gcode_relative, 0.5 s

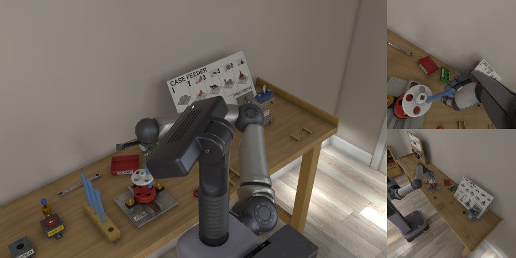R 504 -103 220, 4 -1 -100, 86 -50 4, 9, tips 12 27 104, 20 49 105, 5 48 105, -8 36 48. Base. Camera -403 395 1079, 63 -49 -60, -63 -78 -3

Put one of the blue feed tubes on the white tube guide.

G91 G1 X-0.5 Y-0.6 Z-6.4 A0.0 B0.0 C0.0 S0.0
